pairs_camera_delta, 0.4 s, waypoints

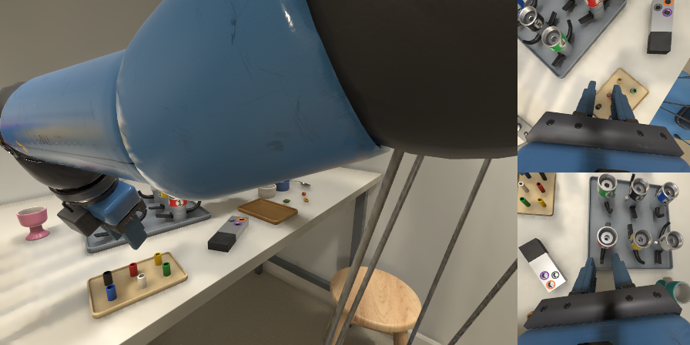R -146 21 635, -50 86 -5, -72 -38 58, 31. L -214 101 405, -2 68 74, 92 31 -26, 30. Camera 275, 0 -97 -25

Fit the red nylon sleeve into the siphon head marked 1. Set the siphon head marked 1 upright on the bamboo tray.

R: position x=-5 y=+11 z=-2 rotation rx=-12.3 ry=+18.9 rz=-0.2 | L: position x=+3 y=+10 z=+0 rotation rx=+1.6 ry=-16.9 rz=-18.4 grip=-3
